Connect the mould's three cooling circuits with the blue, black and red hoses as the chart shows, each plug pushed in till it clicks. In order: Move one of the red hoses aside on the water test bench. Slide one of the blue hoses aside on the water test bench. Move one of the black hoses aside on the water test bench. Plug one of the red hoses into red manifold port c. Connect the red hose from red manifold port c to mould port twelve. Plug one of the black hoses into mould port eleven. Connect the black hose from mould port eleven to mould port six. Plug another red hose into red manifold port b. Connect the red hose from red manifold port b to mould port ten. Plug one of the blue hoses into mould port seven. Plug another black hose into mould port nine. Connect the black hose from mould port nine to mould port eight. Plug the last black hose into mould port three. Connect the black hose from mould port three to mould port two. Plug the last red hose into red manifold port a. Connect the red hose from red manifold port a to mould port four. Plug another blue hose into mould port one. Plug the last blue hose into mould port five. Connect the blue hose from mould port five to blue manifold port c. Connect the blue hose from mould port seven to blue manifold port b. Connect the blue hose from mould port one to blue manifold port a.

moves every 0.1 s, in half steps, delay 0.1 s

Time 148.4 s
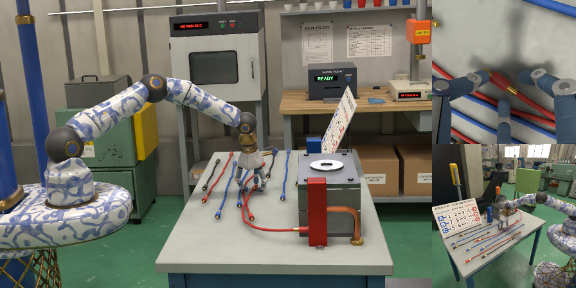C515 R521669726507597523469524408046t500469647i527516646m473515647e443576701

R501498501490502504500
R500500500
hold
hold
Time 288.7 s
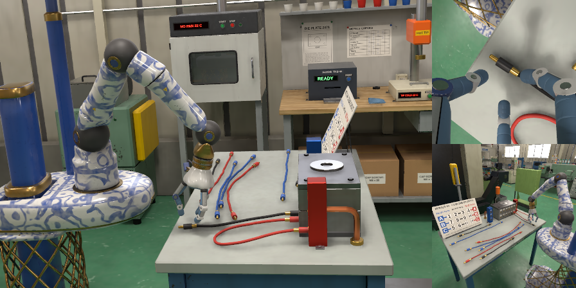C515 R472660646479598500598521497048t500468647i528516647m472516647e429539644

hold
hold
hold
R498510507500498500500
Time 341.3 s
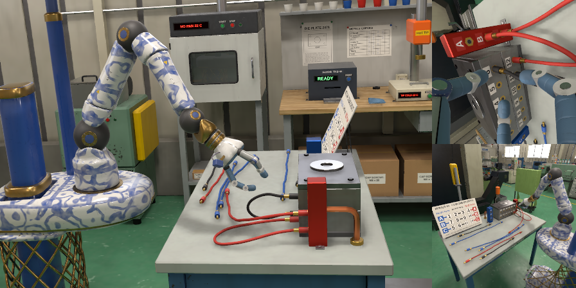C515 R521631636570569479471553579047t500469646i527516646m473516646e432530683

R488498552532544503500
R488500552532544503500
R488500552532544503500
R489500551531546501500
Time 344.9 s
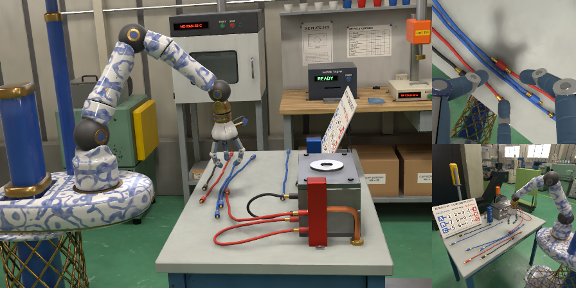C515 R500646720504599515500515401047t500469646i527516646m473516647e431536714

R498560510508528509500e533530521
R497560511504512504500
R497548511
R497534506
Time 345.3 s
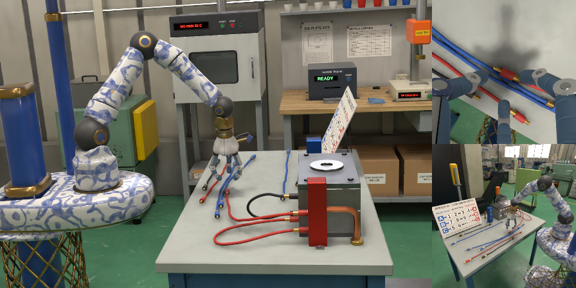C515 R499659722502598518487518403047t500469646i527516646m473516647e438542718

R499518501
hold
hold
hold
R497500500497494500500t500504500i496498500m504498500
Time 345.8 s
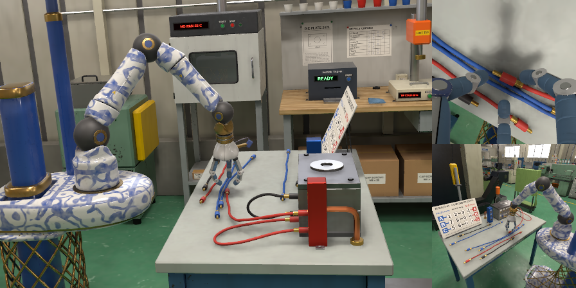C515 R499661723502598518487518403047t500469646i527516646m473516647e439543719

R497500500496486498500
R497502500493478498500i496498500m504497500
R497502500492472500500t500504500i496497500m504497500
R496504501492468500500m504497500
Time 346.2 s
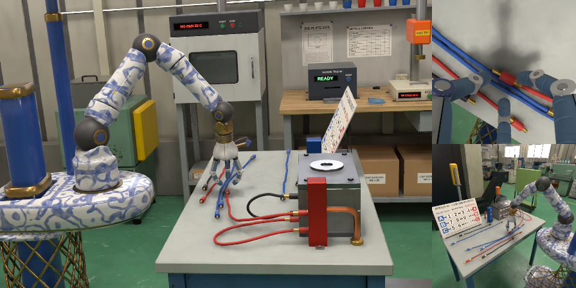C515 R498661723501599514499514401039t500472646i523514646m476514647e439543720

R496504501490466498500t500504500i497498500
R496504498490466498500t500501500i497498499m503499499
R494504500490466498500t500505498i493496497m507496497
R494504500490468498500t500499500i499500500m501500500
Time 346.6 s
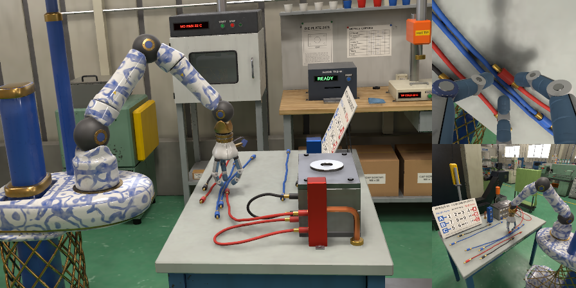C515 R497662722499600507525507403030t500476646i520512646m480511646e438544721

R494504500490468498500t500503499i497498499m504498499
R497514500493474498500t500504499i495497498m506497498
R497524500496484498500t500498501i501501501m499501501
R499526499497492500500t500498502i504502502m496502502
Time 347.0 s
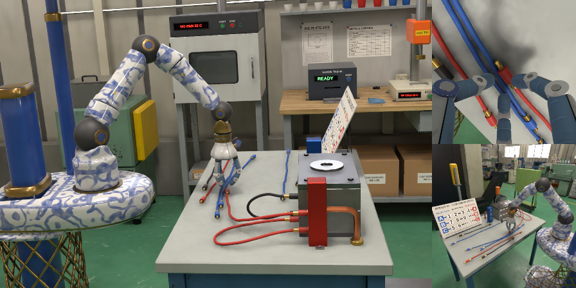C515 R496665722500600501545501411020t500480645i515509644m485509644e439545723

R501520499t500499502i503502503m496502503
R511512500t500501500i499499500m501499500
R521504499t500505498i493496497m508495497
R527500500t500502500i499500500m501500500
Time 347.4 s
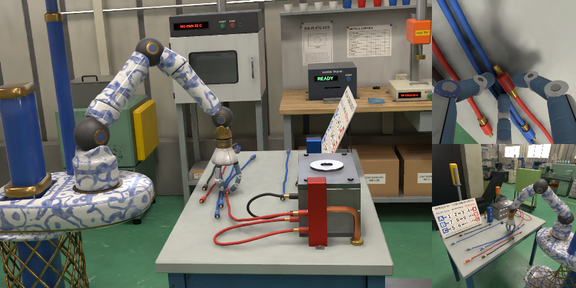C515 R498669722500600500547500412025t500478646i518510646m482510647e441548724

R526500498i501500501
R523508498t500501500i499499500m501500500
R516516499t500500501i502501501m498501501
R507512499
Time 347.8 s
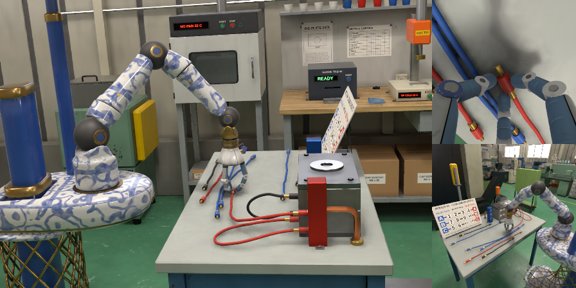C515 R503670722500600500547500412021t500480646i516509646m484509646e445551724

R503504500m498502501
hold
Rt500503500i498499500m503499500
Rt500503499i498499499m503499499
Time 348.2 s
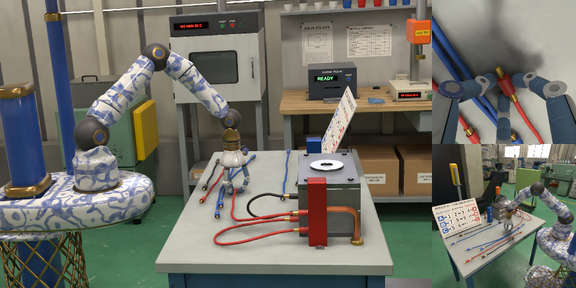C515 R504671722500600500547500412024t500481647i517510647m482510647e445552724

Rt500506498i494496497m507496497
Rt500508496i489493495m510495495
Rt500508496i489493494m511495494
Ri488493494m510496495
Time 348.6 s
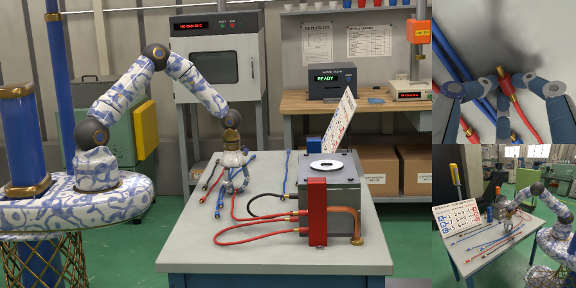C515 R504671722500600500547500412017t500485645i517509646m486506645e445552724

R503500500t500505498i488494495m509498496
R511498498500506500500
R523496498500514500500t500503499i490496496m507500498
R534494496500520500500t500502500m506501499
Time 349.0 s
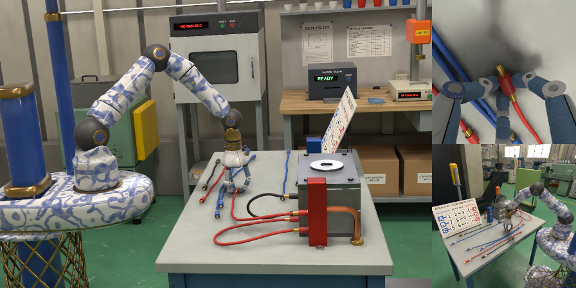C515 R506671722500600500542500409017t500485645i517509647m486506645e446553724

R544492495499526499500
R551492496499530499500t500502499m507501498
R555490495500532500500
R560492491501532499500i489495495m508500497
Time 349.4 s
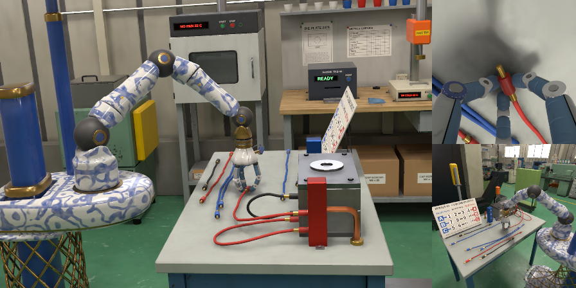C515 R517669721500600500522500402017t500485645i517510647m486507646e451559725

R561494487500530497500
R562496484499524499500
R555498482500518500500e530540491
R517506495501506499500
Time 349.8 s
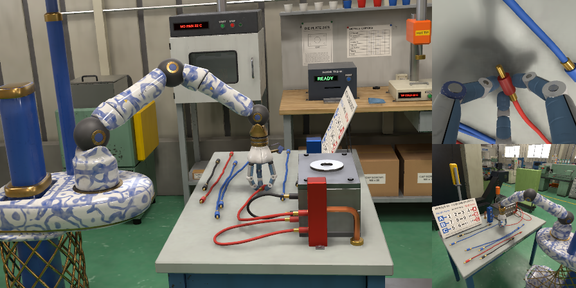C515 R530668718500600499503499400017t500485645i517509647m486507646e458568723

R475512512501494499500i488495494
R458508519500490497500m509500496
R460508518500492500500
R470506514500494500500t500503499
